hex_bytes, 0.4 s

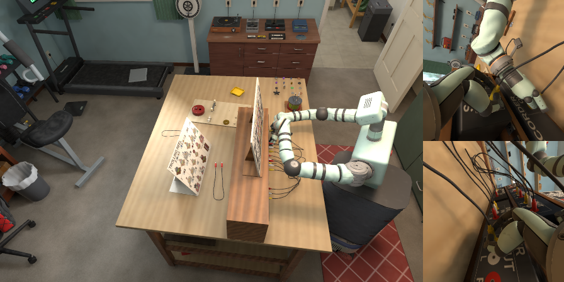R 315 1366 1117, -49 84 -21, -12 -31 -94, 2, tips 15 28 90, 16 48 92, 6 38 53. L 321 1250 1142, -36 93 6, -16 0 -99, 2, tips 16 -28 90, 16 -48 92, 6 -38 53. Base. Camera 1413, -5 76 65, 100 6 0

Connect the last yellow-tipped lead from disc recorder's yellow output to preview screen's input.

7BD7EC83B800800800FFF80985C7C58147AB7B88008008007B4811825800800800FFF80B7D67E080781A7E6800800800800800800
